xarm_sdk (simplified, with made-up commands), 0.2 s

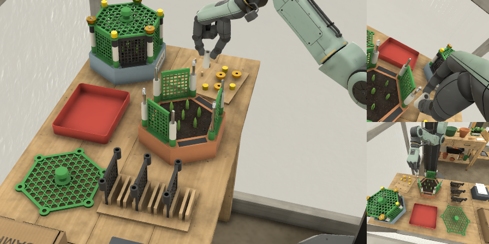R 327 -465 214, 11 1 -99, 64 -76 6, 3, tips 19 39 148, 22 70 150, 8 54 76, -13 51 68. Camera 939 583 1038, -35 -66 -67, -90 44 3
arm.set_servo_cartesian([327.5, -464.7, 213.8, 176.3, -5.2, 40.6])
arm.set_gripper_position(25)
arm.move_thumb(19.1, 39.1, 148.1)
arm.move_index(21.6, 69.8, 149.7)
arm.move_middle(8.4, 53.5, 75.8)
arm.move_ring(-13.4, 50.6, 67.5)

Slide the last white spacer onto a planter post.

arm.set_servo_cartesian([350.4, -409.5, 234.7, 177.0, -6.1, 43.5])
arm.set_gripper_position(0)
arm.move_thumb(21.6, 50.6, 145.1)
arm.move_index(23.3, 58.7, 146.1)
arm.move_middle(8.3, 53.5, 75.7)
